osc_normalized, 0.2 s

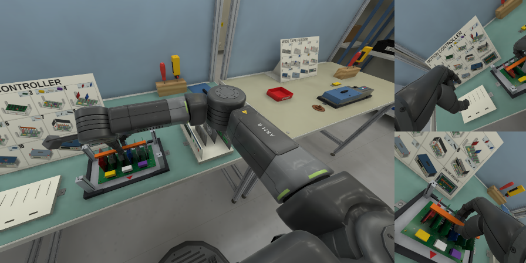R 502 93 91, 1 -4 -100, 100 4 1, 9, tips 14 33 125, 23 57 125, 6 57 125, -10 43 56, -22 42 51. L 439 342 272, 0 0 -100, -100 -2 0, 30, tips 15 -15 124, 15 -78 126, 6 -44 74, -10 -40 66, -22 -38 59. Base. Camera 99 -29 502, 65 -29 -70, -38 -92 3

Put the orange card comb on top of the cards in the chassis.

[-0.001, -0.003, 0.005, -0.001, -0.001, -0.043, 1.00, 0.000, 0.000, 0.000, 0.000, 0.000, 0.000, 0.000, 0.000, 0.000, 0.000, 0.000, 0.000, 0.000, 0.000, 0.000, 0.000, 0.000, 0.000, 0.000, 0.000, 0.000, 0.37, 0.000, 0.000, 0.000, 0.000, 0.000, 0.000, 0.000, 0.000, 0.000, 0.000, 0.000, 0.000, 0.000, 0.000, 0.000, 0.000, 0.000, 0.000]
